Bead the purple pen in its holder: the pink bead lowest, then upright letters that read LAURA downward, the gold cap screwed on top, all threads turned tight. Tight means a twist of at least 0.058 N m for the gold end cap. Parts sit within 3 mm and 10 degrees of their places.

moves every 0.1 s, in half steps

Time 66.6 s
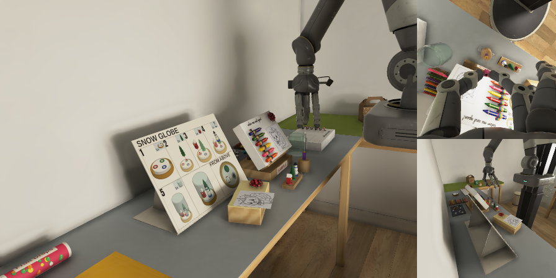C516 R594576570500600500485500401011t500481676i530608669m500516678r470608669e630434513

R500510500
R500508500
R500508500
R500508500
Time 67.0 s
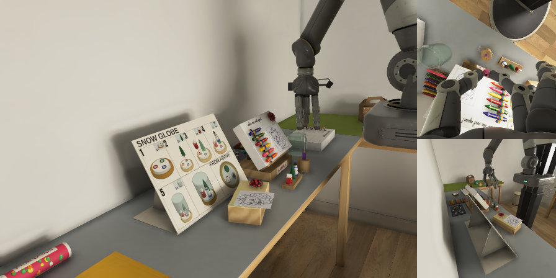C516 R594578570500600500485500401011t500481676i530608669m500516678r470608669e629435515

R500508500
R500510500
R500510500
R500510500
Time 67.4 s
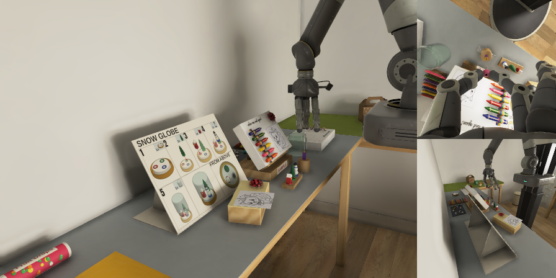C516 R594580570500600500485500401011t500481676i530608669m500516678r470608669e628435516

R500508500
hold
R500502500
hold
